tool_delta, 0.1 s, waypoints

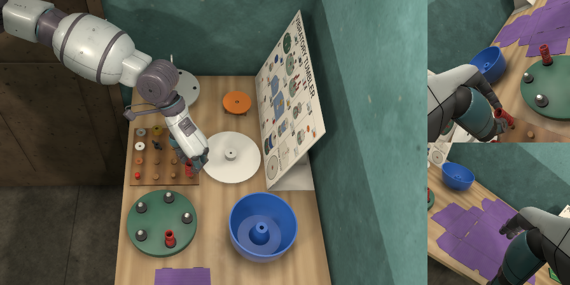R -201 891 94, 0 100 -1, 100 0 8, 119, tips 21 -14 152, 30 130 154, 6 130 154. L -29 1006 600, 2 100 1, -74 1 68, 6, tips 22 -39 153, 24 -77 154, 9 -54 84. Base. Camera 1098, 3 83 55, 100 -3 0

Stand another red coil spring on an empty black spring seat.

R500500500500501500500t500500500i500500500m500500500 L564490478499501499494t502485495i502516495m500500496 B500500500
